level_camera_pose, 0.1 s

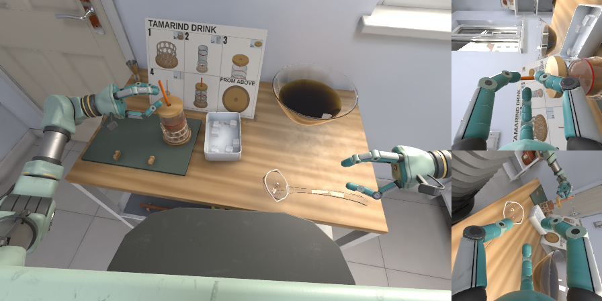R 300 463 255, -92 38 12, -7 -46 89, 55, tips 0 -35 147, 31 18 147, -31 18 147. L -200 420 474, 97 -1 26, 14 86 -49, 27, tips 0 24 147, 18 -10 147, -18 -10 147. Base. Head 3 56. Camera 628, 0 83 56, 100 0 0
R575616314408538512493454589055t500500500i500500500m500500500 L450605368597499526514586451027t500500500i500500500m500500500 B500500500 E500500

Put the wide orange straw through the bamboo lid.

L437601365597499526514586451049t500510500i510493500m490495500
